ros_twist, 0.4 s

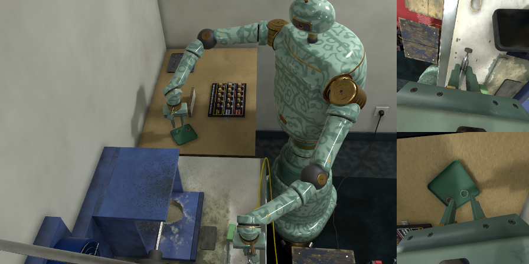R 565 -272 60, 0 0 -100, 94 -34 0, 32. L 553 450 35, -2 -2 -100, 88 -47 -1, 15. Base. Camera 851 1018 1358, -20 -67 -72, -92 38 -10

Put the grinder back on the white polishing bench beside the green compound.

right_twist: {linear: {x: 0.000, y: 0.000, z: 0.000}, angular: {x: 0.00, y: 0.00, z: 0.00}}
right_gripper: {position: 0.032}
left_twist: {linear: {x: 0.003, y: -0.001, z: -0.051}, angular: {x: 0.00, y: 0.00, z: 0.00}}
left_gripper: {position: 0.000}
cmd_vel: {linear: {x: 0.000, y: 0.000}, angular: {z: 0.000}}
